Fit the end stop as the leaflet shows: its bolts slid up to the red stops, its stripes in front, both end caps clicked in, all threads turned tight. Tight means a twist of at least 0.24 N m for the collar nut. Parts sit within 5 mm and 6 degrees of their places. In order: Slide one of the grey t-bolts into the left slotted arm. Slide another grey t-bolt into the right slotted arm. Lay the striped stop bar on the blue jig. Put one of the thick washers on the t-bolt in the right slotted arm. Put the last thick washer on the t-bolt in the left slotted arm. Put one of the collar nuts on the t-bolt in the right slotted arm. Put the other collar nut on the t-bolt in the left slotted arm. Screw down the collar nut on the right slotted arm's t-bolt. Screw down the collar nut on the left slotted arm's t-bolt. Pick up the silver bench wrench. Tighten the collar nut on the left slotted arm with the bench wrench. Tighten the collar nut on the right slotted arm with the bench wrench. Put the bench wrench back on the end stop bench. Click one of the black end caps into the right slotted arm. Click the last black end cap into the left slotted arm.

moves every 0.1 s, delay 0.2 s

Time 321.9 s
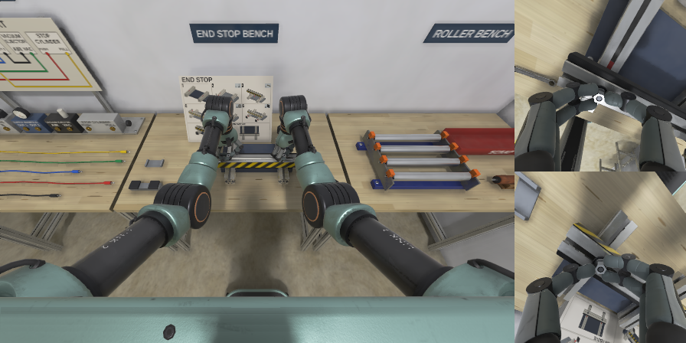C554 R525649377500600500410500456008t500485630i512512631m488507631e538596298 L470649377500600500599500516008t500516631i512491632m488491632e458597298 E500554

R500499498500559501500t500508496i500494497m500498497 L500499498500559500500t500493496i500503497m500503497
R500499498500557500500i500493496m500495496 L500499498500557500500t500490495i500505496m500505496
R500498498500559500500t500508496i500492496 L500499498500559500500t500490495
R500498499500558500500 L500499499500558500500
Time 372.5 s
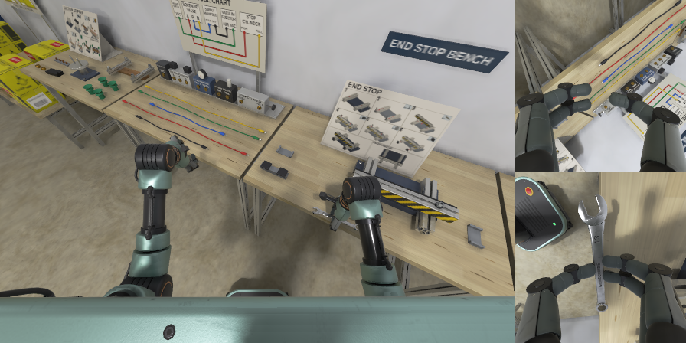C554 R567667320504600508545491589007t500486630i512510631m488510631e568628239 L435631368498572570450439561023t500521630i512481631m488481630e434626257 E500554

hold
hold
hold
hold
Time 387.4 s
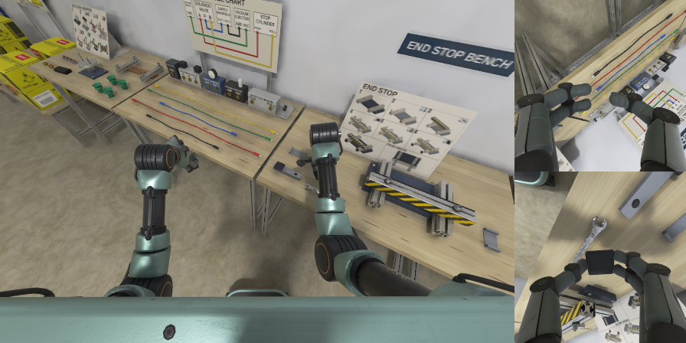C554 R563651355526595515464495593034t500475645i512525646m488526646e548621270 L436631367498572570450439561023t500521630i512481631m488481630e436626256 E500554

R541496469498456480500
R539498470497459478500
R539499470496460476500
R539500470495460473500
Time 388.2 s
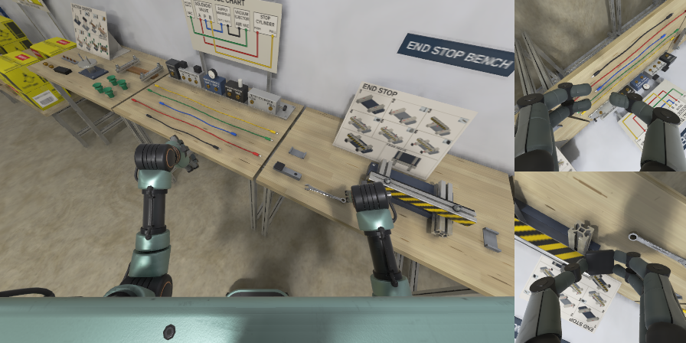C554 R598650329547572550417556497034t500475645i512525646m488526646e580625226 L436631368498572570450439561023t500521630i512481631m488481630e436626257 E500554

R536508469490468466500
R535509471489470465500
R535511472489472464500
R535511473489474463500
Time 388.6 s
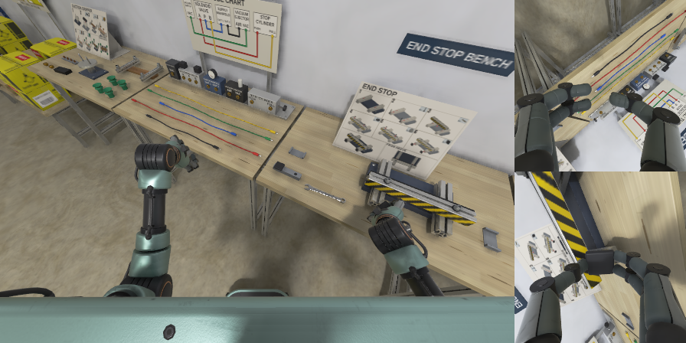C554 R612653319553558562457581460034t500475645i512525646m488526646e603608207 L436631368498572570450439561023t500520630i512481631m488481630e436626257 E500554

R534511474489475462500
R534511474488476461500
R535511474488478460500
R535511474488480459500
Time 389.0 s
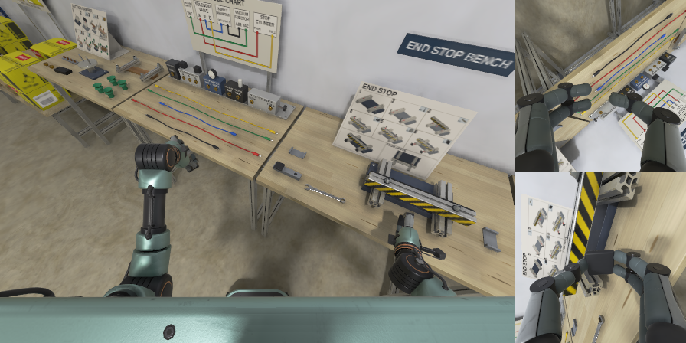C554 R626657309554540574521579442034t500475645i512525646m488526646e614592201 L436631368498572570450439561023t500521630i512481631m488481630e436626257 E500554

R534511473488482457500
R533512472488485456500
R532512474488487457500
R531510484490490464500
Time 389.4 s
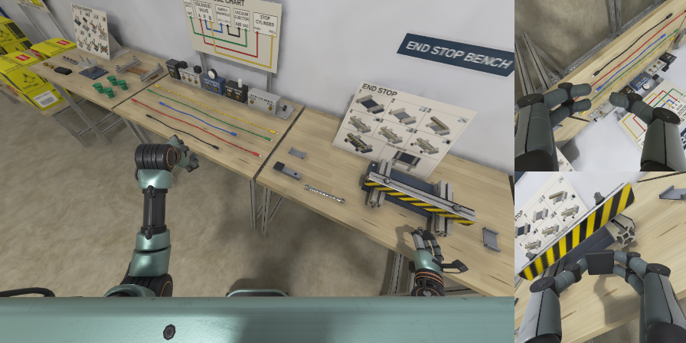C554 R641662298552522583573538444034t500475645i512525646m488526646e614590198 L436631368498572570450439561023t500521630i512481631m488481630e436626257 E500554

R527506498493494474500
R519503509497497486500
R511501512
R505499508
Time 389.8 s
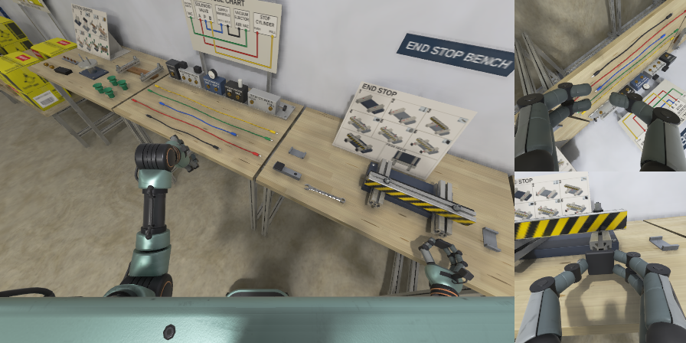C554 R652666296550511586587500450034t500475645i512525646m488526646e612595200 L436631368498572570450439561023t500521630i512481631m488481630e436626257 E500554

hold
hold
R499498499
hold
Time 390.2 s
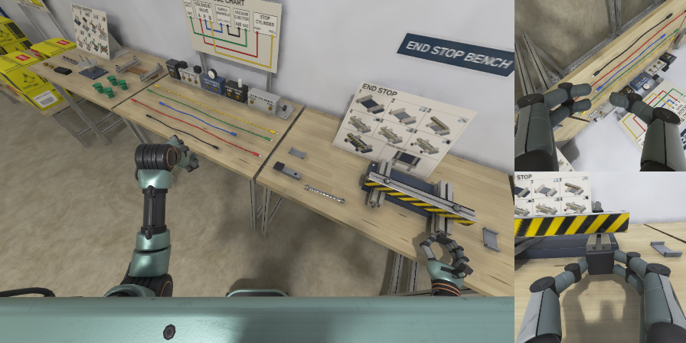C554 R654666298550511586587500450034t500475645i512525646m488526646e612596202 L436631368498572570450439561023t500521630i512481631m488481630e436626257 E500554

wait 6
R498498499
hold
hold
hold
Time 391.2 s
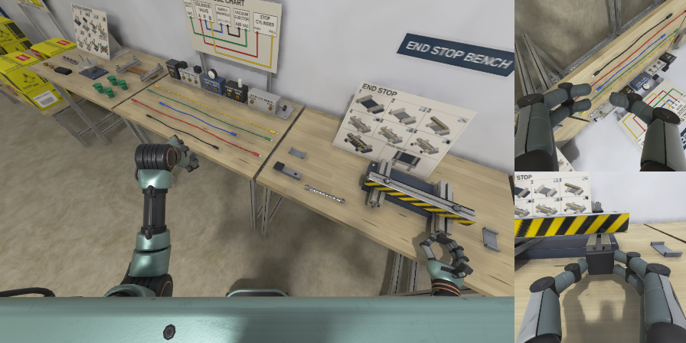C554 R653665298550511586587500450034t500475645i512525646m488526646e612596202 L436631368498572570450439561023t500521630i512481631m488481630e436626257 E500554

R499499500500501500500
R499499502500502501500
R499499504
R500499504
R502499503
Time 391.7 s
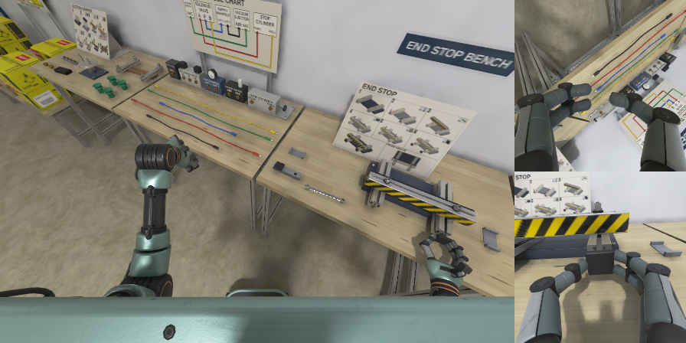C554 R653666299551511585586501449034t500475645i512525646m488526646e612596202 L436631368498572570450439561023t500521630i512481631m488481630e436626257 E500554

R502498503
R502498503
R502499503
R501499503
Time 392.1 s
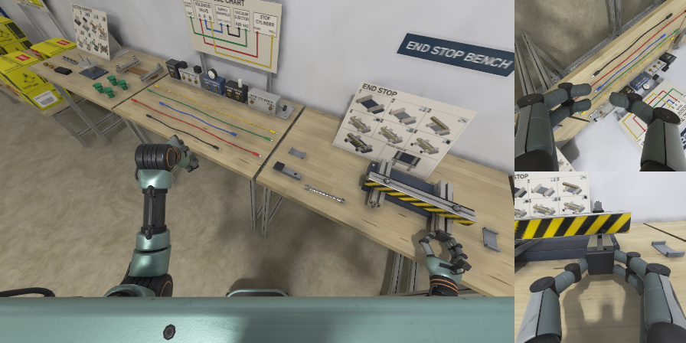C554 R654666301551511585586501449034t500475645i512525646m488526646e612597203 L436631368498572570450439561023t500521630i512481631m488481630e436626257 E500554

hold
hold
hold
R500498501
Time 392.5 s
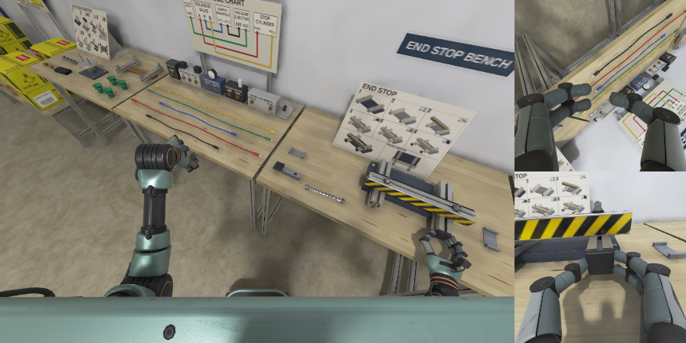C554 R655666302551511585586501449034t500475645i512525646m488526646e612597204 L436631368498572570450439561023t500520630i512481631m488481630e436626257 E500554

R501498503
R502498505
R502499506
R503499507
hold
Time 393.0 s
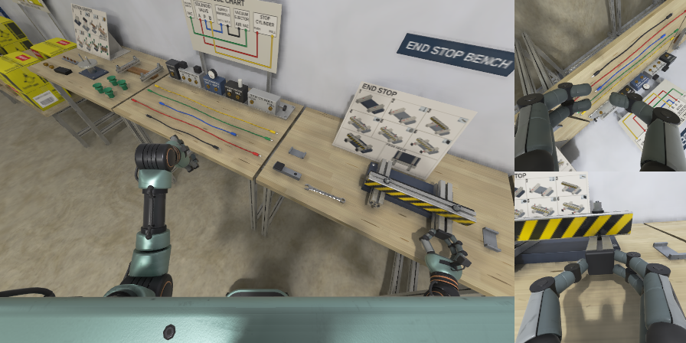C554 R656666303551512585586501448034t500475645i512525646m488526646e612598205 L436631368498572570450439561023t500521630i512481631m488481630e436626257 E500554

R503498506
R503498507
R503498507
R504498508501500500500
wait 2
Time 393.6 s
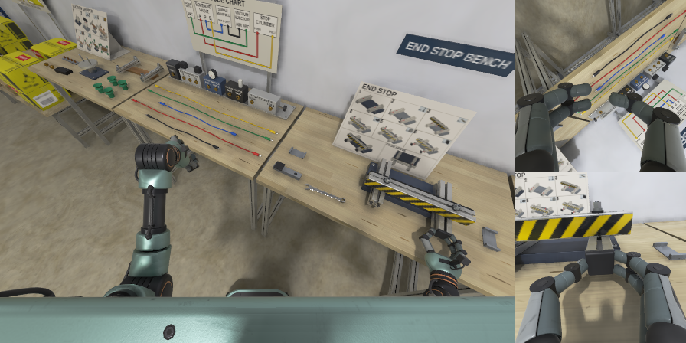C554 R656666304551512585586501448034t500475645i512525646m488525646e612598206 L436631368498572570450439561023t500521630i512481631m488481630e436626258 E500554

hold
R503498507
R502498505
R500498502
R499498500
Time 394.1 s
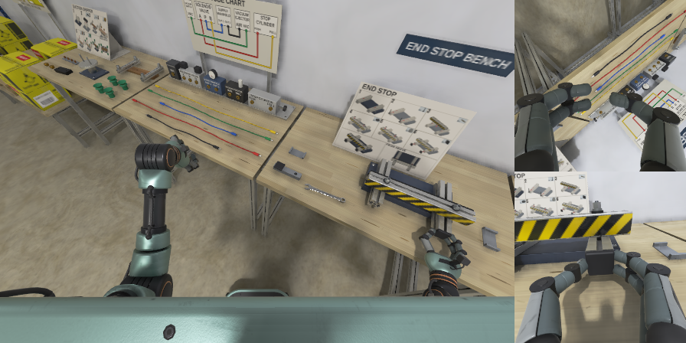C554 R656666304552511585585501448034t500475645i512525646m488525646e612598206 L436631368498572570450439561023t500521630i512481631m488481630e436626258 E500554

R498498498
R497498497
R496498496
hold
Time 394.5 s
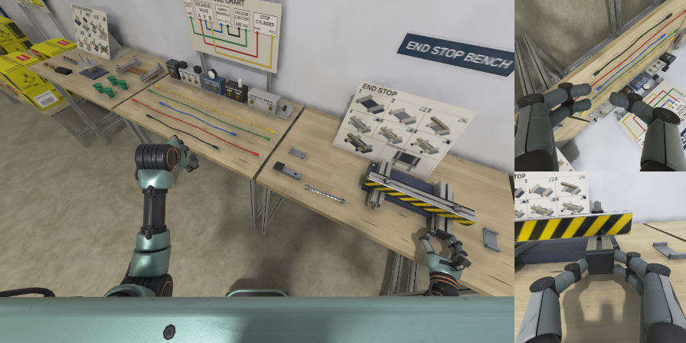C554 R655666302551511585585501448034t500475645i512525646m488526646e612597204 L436631368498572570450439561023t500521630i512481631m488481630e436626257 E500554

hold
hold
R498498498
hold
R498498498
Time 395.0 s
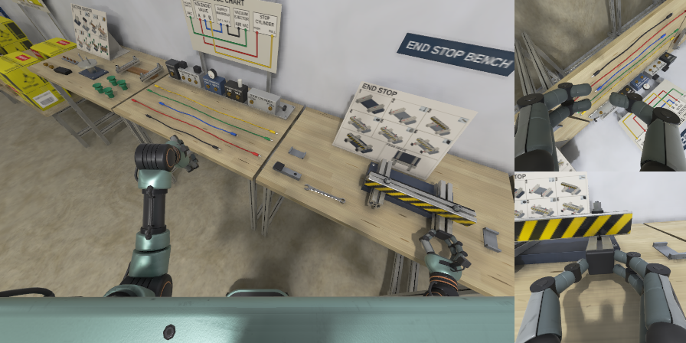C554 R655666302551511585585501448034t500475645i512526647m488526646e611597204 L436631368498572570450439561023t500521630i512481631m488481630e435626256 E500554

hold
R498498497t500518494i500485496m500486496
R497498496t500504499i500496499m500496499
R497498495500500501500t500499500i500501500m500501500
Rt500498500i500502500m500502500
R496498494500500500500t500497500i500503500m500503500
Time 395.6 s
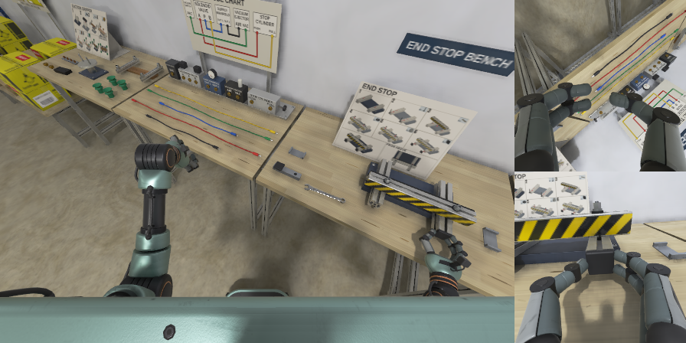C554 R655666302551511585585501448036t500474645i512526647m488527647e612597204 L436631368498572570450439561023t500521630i512481631m488481630e435626256 E500554

R494498490500500499500t500495500i500505500m500505500
R489497487500500500500t500492500i500507500m500507500
R479495486500502504500
R468492492501505509500
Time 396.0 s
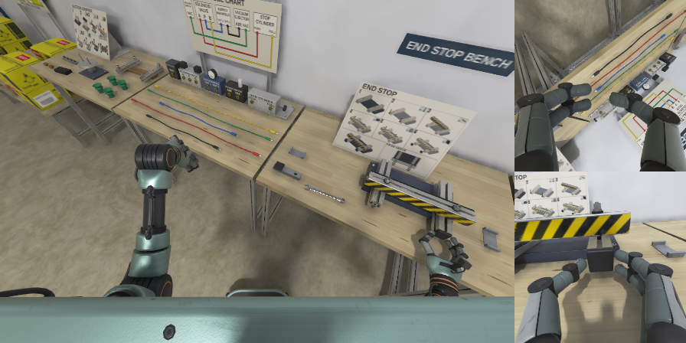C554 R653665299552512585585501448046t500468645i512531647m488532647e612596202 L436631368498572570450439561023t500521630i512481631m488481630e436626257 E500554

R458489507502508515500m500501500
R452487521501511520500
R448487527500513523500
R447487529499515525500
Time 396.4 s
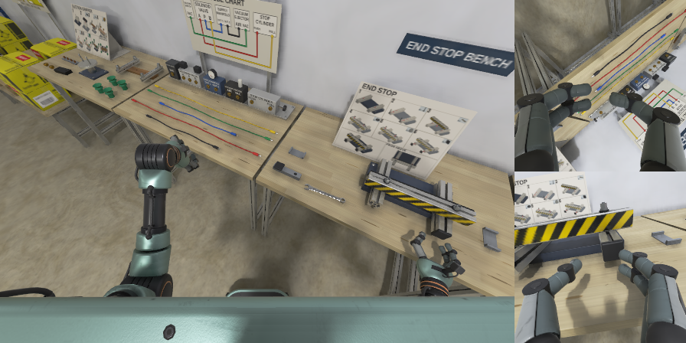C554 R640662300556519581579515441053t500464645i512535647m488535647e609595197 L436631368498572570450439561023t500521630i512481631m488481630e436626257 E500554

R448488529499515527500
R450489530500514529500
R451491532501514531500
R452493534502515532500
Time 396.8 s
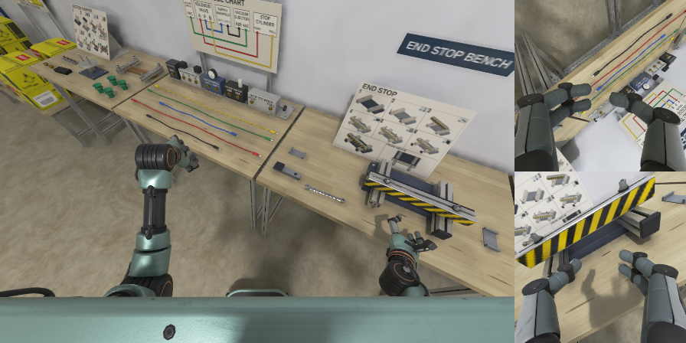C554 R616658313561544566550543425054t500464645i512535647m488535647e596609200 L436631368498572570450439561023t500521630i512481631m488481630e436626257 E500554

R454495534501515531500
R454495535500514530500
R454495538499513528500
R455497538497511525500
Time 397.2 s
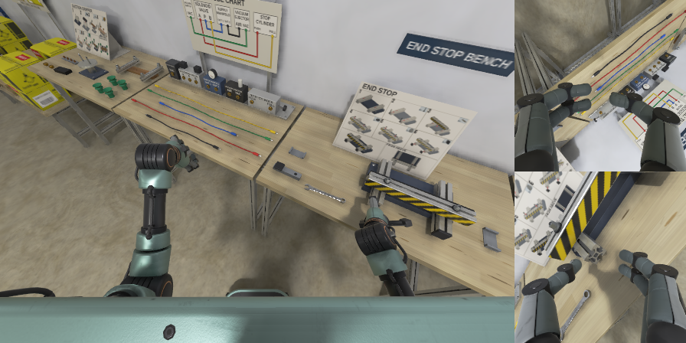C554 R599656325551565556515557419054t500464645i512535647m488535647e577624217 L436631368498572570450439561023t500521630i512481631m488481630e436626257 E500554

R455498538494508523500
R457498537492506520500
R457497538490504517500
R457497538489502516500
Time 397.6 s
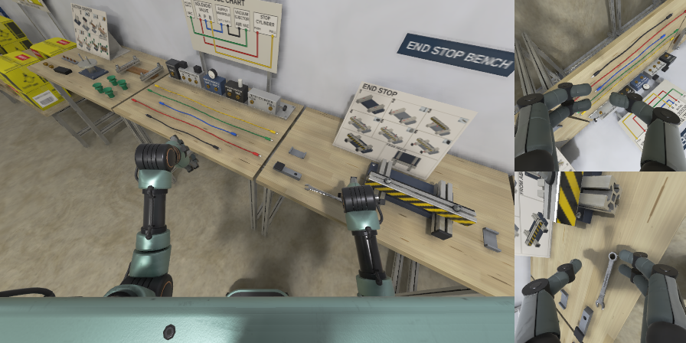C554 R578656343530585544481550416054t500464645i512535647m488535647e561629241 L436632368498572570450439561023t500521630i512481631m488481630e436626256 E500554

R456497538488501515500
R457498537487502514500
R455497538486504514500
R456497537486506514500
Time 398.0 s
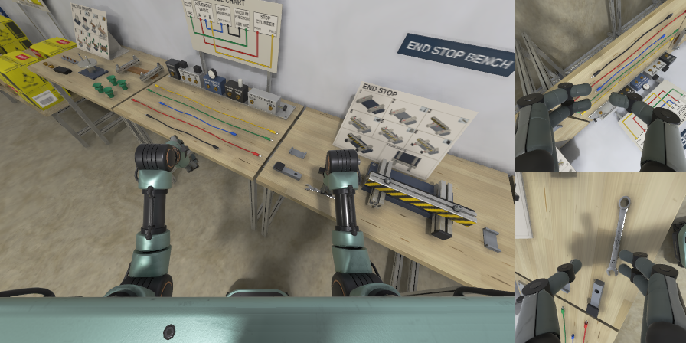C554 R559656359512595527470530409054t500464645i512535647m488535647e552623266 L436631368498572570450439561023t500521630i512481631m488481630e436626256 E500554

R460497533487510514500
R465497528489511512500
R475497519493509509500
R485498511496506506500
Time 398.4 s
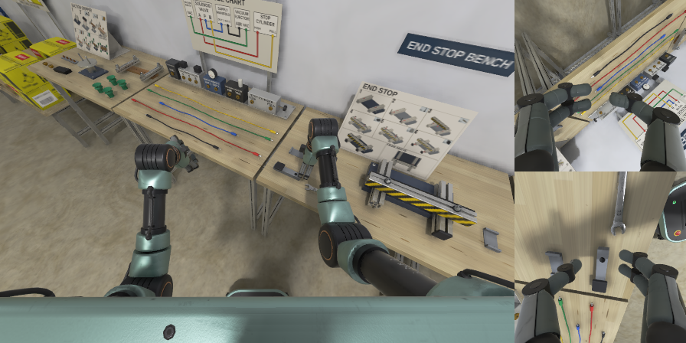C554 R544655371497599510457508410054t500464645i512535647m488535647e549609289 L436632367498572570450439561023t500521630i512481631m488481630e436626256 E500554

hold
R499499500
hold
hold
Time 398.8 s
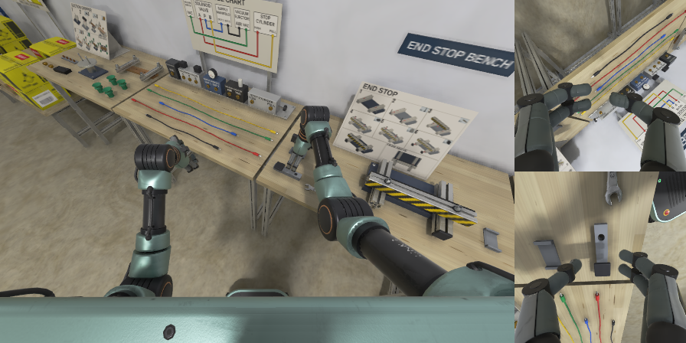C554 R538655375491599505450500413054t500464645i512535647m488535647e548605293 L436631367498572570450439561023t500521630i512481631m488481630e436626256 E500554

hold
R501499499
R502499499
R502500500
hold
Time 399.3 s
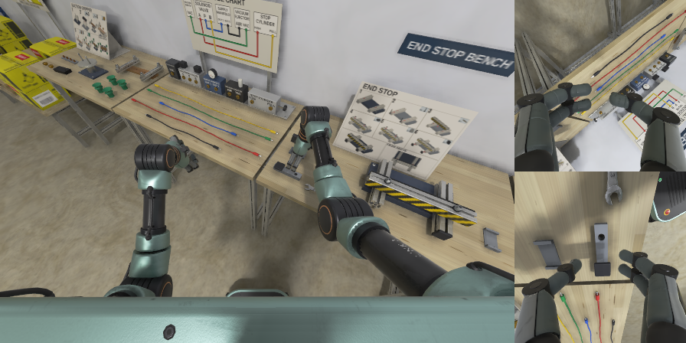C554 R538655376491599505450500413054t500464645i512535647m488535647e549605293 L436632367498572570450439561023t500521630i512481631m488481630e436626256 E500554

R500499499
hold
hold
B504505500
B511517499
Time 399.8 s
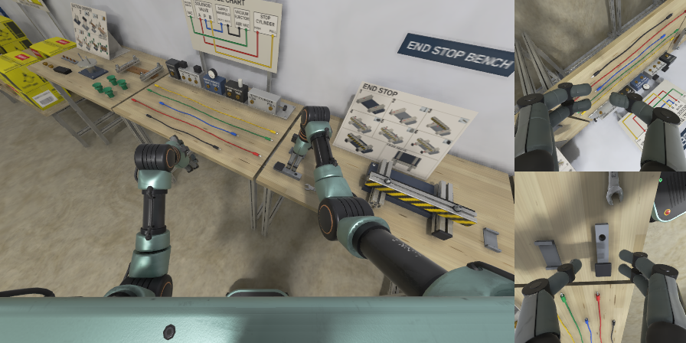C554 R538655376491599505450500413054t500464645i512535647m488535647e549605293 L436631367498572570450439561023t500521630i512481631m488481630e436626256 E500554

B518529498
B521535497
B518530498
B510517499
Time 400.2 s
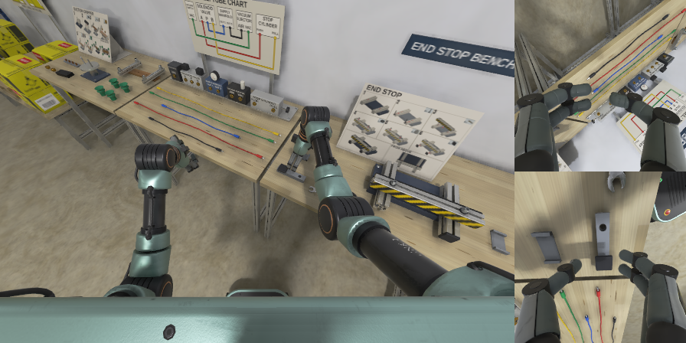C554 R537655376491599505450500413054t500464645i512535647m488535647e547604294 L435631368498572570450439561023t500521630i512481631m488481630e435626257 E500554

hold
hold
hold
hold
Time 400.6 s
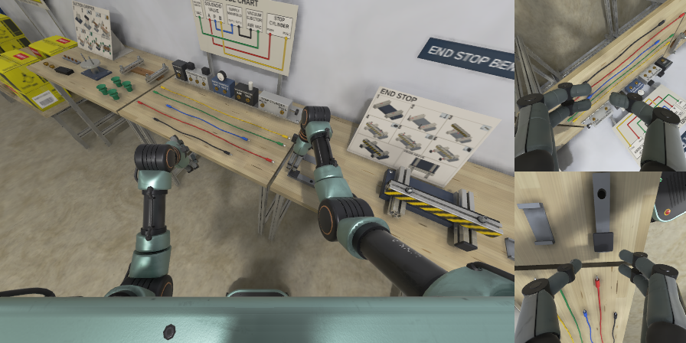C554 R538655375491599505450500413054t500464645i512535647m488535647e548605293 L436631367498572570450439561023t500521630i512481631m488481630e436627256 E500554

hold
hold
hold
hold
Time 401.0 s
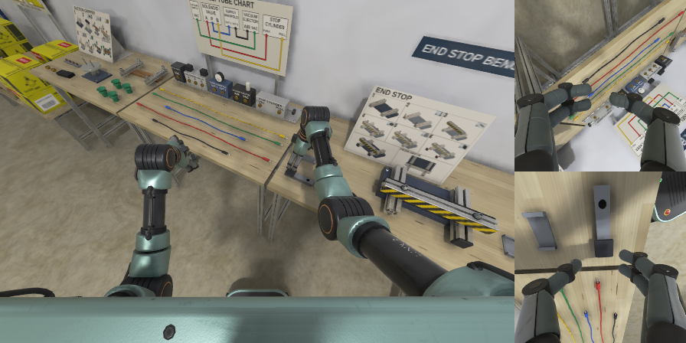C554 R538655376491599505450500413054t500464645i512535647m488535647e550604293 L436632367498572569450439562023t500521630i512481631m488481630e437626255 E500554

hold
hold
R501499499
R501499500
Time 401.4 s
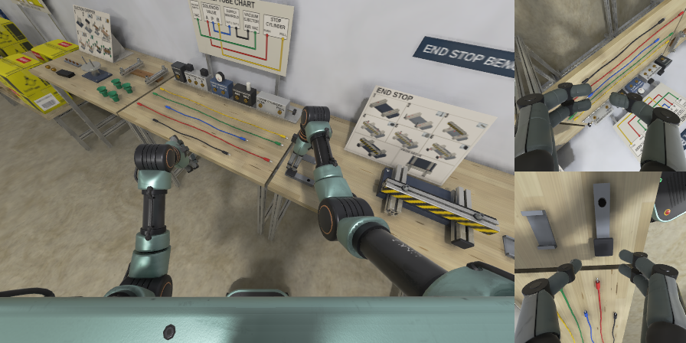C554 R538655376491599505450500413054t500464645i512535647m488535647e548605294 L436631367498572570450439561023t500521630i512481631m488481630e436626256 E500554

hold
hold
R501499498
hold
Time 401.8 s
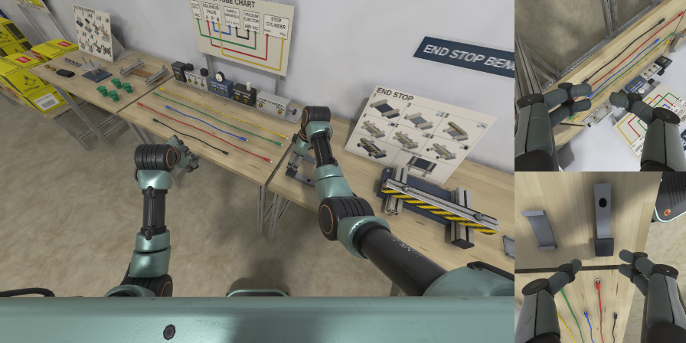C554 R538655376491599505450500413054t500464645i512535647m488535647e549605293 L436631367498572570450439561023t500521630i512481631m488481630e436626256 E500554

hold
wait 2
R499503498
R498508497
R496517495
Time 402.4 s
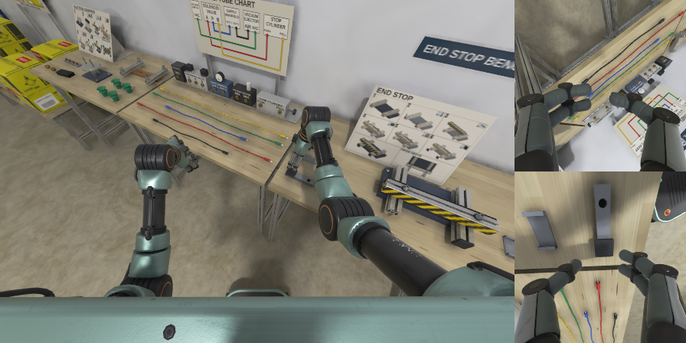C554 R538655376491599505450500413054t500464645i512535647m488535647e549605293 L436632367498572570450439561023t500521630i512481631m488481630e436626256 E500554

R494523495
R495525496
R498523498
R500518498
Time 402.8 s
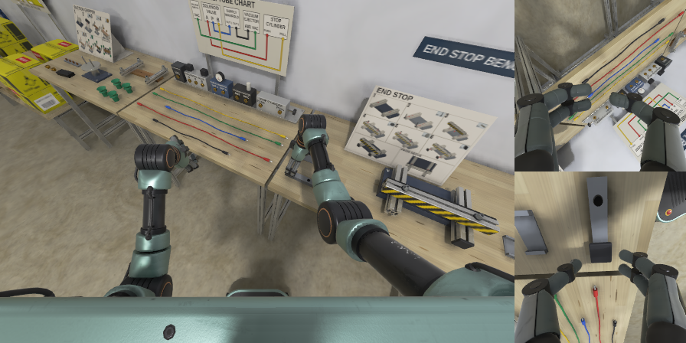C554 R536666374491599505450500413054t500464645i512535647m488535647e548606292 L436631367498572570450439561023t500521630i512481631m488481630e436626256 E500554

R500511498
R500505499
R500501499
hold
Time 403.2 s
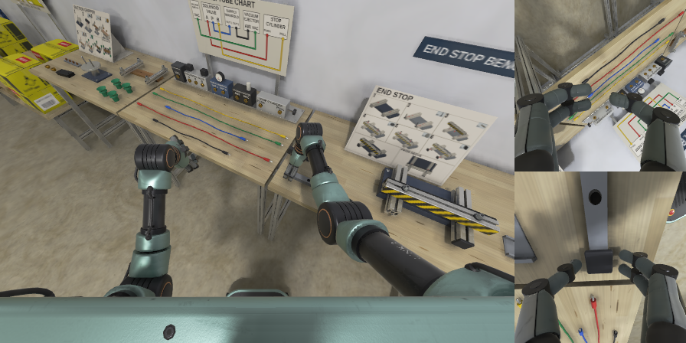C554 R536670374491599505450500413054t500464645i512535647m488535647e548606292 L436631367498572570450439561023t500521630i512481631m488481630e436626256 E500554

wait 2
Rt500504500i500495500m500496500
Rt500505500m500495500
Ri500494500m500495500
Rt500505500i500494500m500495500
Rt500505500i500494500m500495500
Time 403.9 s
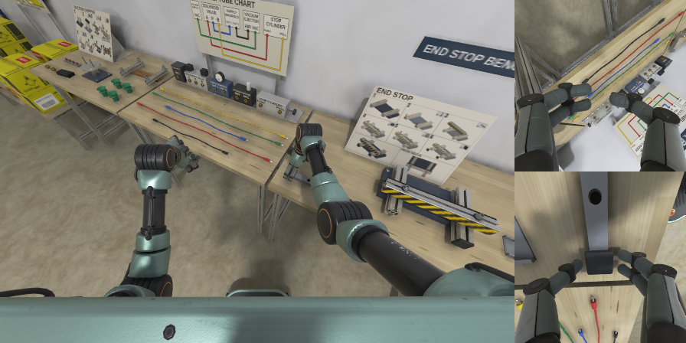C554 R536670374491599505450500413047t500467645i512531647m488532647e548606292 L436631367498572570450439561023t500521630i512481631m488481630e436626256 E500554

Rt500505500i500494500m500495500
Rt500505500i500494500m500495500
Rt500499500i500499500m500494500
Rt500510497i500492497m500492498
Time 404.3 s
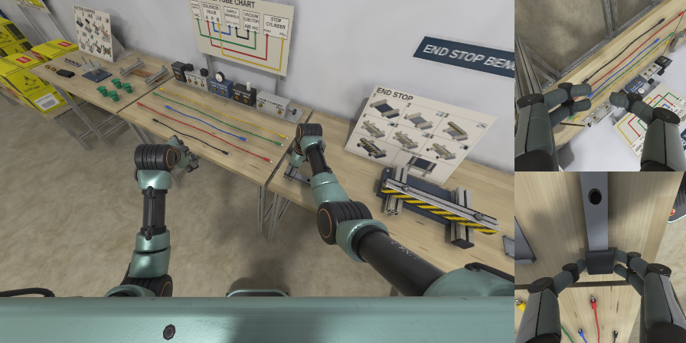C554 R536670374491599505450500413037t500472646i512526647m488526647e548606292 L436631367498572570450439561023t500521630i512481631m488481630e436626256 E500554

Rt500521492i500484494m500485495
Rt500530488i500478492m500480493
hold
Rm500480493
hold
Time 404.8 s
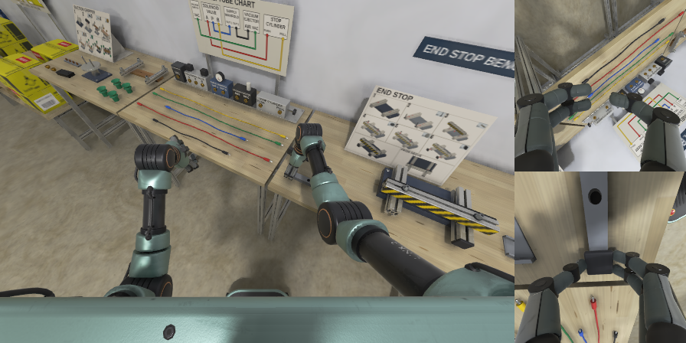C554 R536670374491599505450500413034t500473645i512524646m488524647e548606292 L436631367498572570450439561023t500521630i512481631m488481630e436626256 E500554

hold
R501494499
R501488499
R500480499
R501475497501500499500
R510472492504499496500
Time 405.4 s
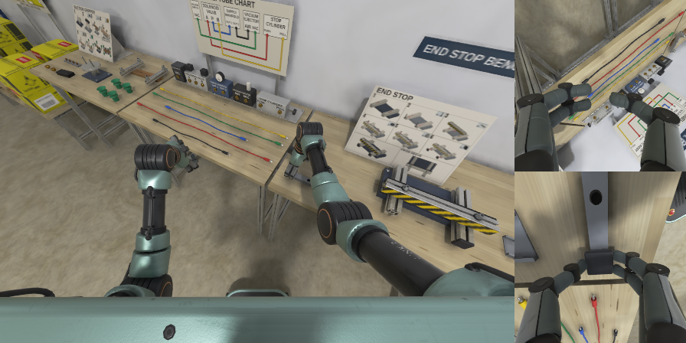C554 R536666374491599505450500413034t500473645i512524646m488524647e548606291 L436631367498572570450439561023t500521630i512481631m488481630e436626256 E500554

R521472484507497492500
R534484475510495487500
R543498469513494483500
R548506465515494480500
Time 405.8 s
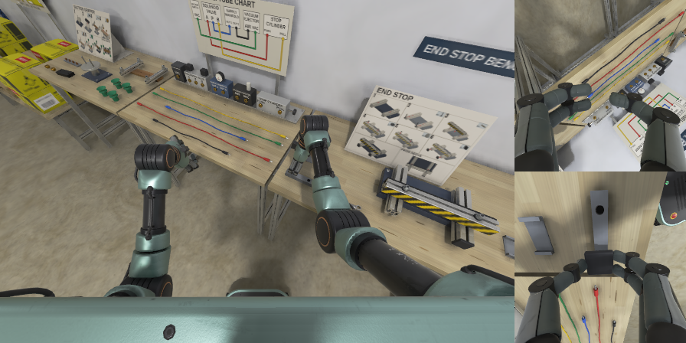C554 R544656369501599515454513412034t500473645i512524646m488524647e547614282 L436632367498572570450439561023t500521630i512481631m488481630e436626256 E500554

R549506464516495479500
R548506463515495477500
R547505463514495474500
R546505462513495472500
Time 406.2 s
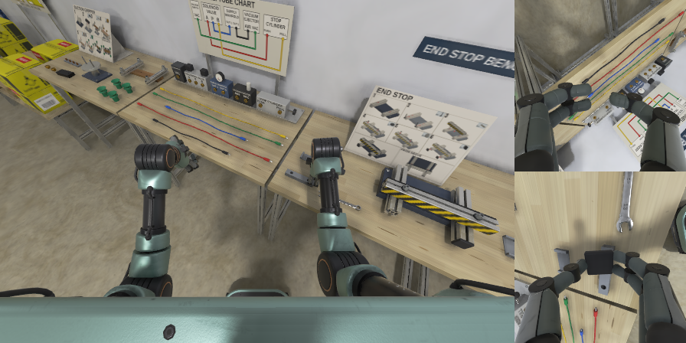C554 R564659356526589536469543415034t500473645i512524646m488524647e548626257 L436631367498572570450439561023t500521630i512481631m488481630e436626256 E500554

R544505461511493470500
R542506461507490467500
R542506460503487463500
R540507461500484462500
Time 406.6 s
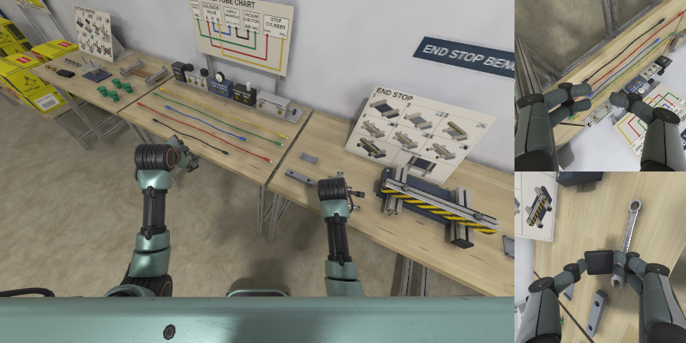C554 R581660342551569551496561421034t500473645i512524646m488524647e550628230 L436631368498572570450439561023t500521630i512481631m488481630e436626256 E500554

R537508462498482462500
R535508464496480463500
R536509463494478462500
R535508465493478464500
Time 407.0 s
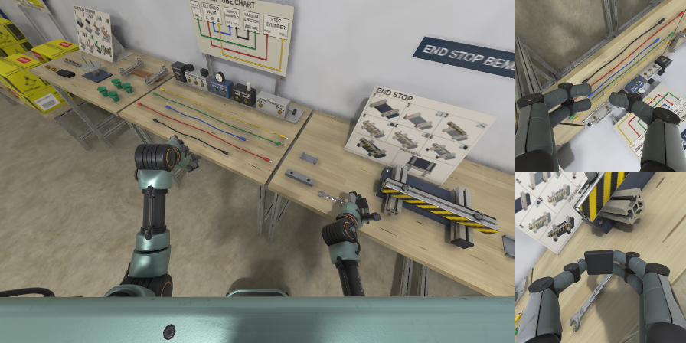C554 R598662327566537565545550426034t500473645i512524646m488524647e562624209 L436631368498572570450439561023t500521630i512481631m488481630e436626257 E500554

R536508467493478466500
R532505482495482474500
R526503499497489483500
R518500510499495491500
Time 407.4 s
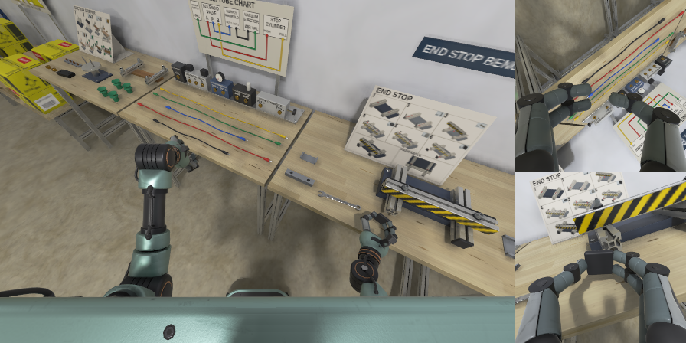C554 R613666314553513584584508446034t500473645i512524646m488524647e583614199 L436631368498572570450439561023t500521630i512481631m488481630e436626257 E500554

R511499512
R504498507
R501499502500501500500
hold
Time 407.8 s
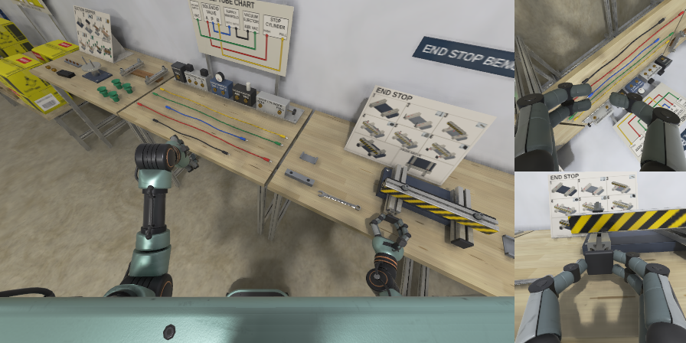C554 R619666318550509586587500450034t500473645i512524646m488524647e589614203 L436632368498572570450439562023t500521630i512481631m488481630e436626257 E500554

hold
hold
hold
hold
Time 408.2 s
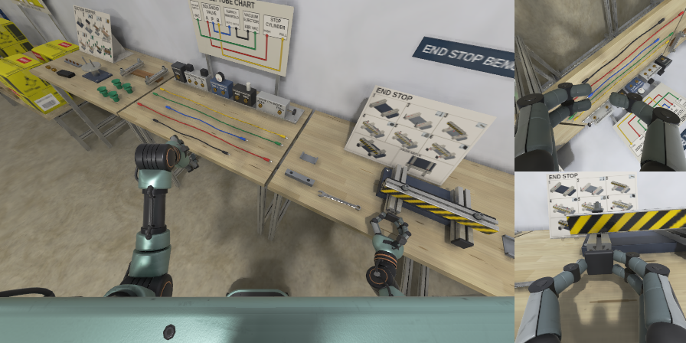C554 R619666318550510586586500450034t500473645i512524646m488524647e588614203 L436632368498572570450439561023t500521630i512481631m488481630e436626257 E500554

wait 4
R498498499
hold
Rm500479492
hold
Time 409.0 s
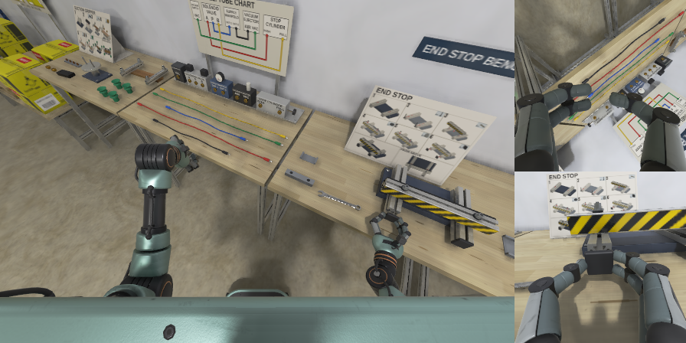C554 R619666318550510586586500450034t500473645i512524646m488524647e588614203 L436632368498572570450439561023t500521630i512481631m488481630e436626257 E500554

R500499499
hold
R501499500499500501500
R502498501498500501500
R502498502498500501500
R502499502
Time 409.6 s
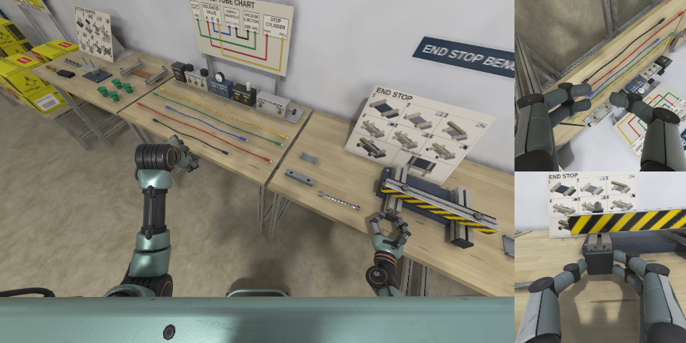C554 R619666319550511586586500450034t500473645i512524646m488524646e589614203 L436632368498572570450439561023t500521630i512481631m488481630e436626257 E500554

R502499503
R502499503
R502499503
R502499503
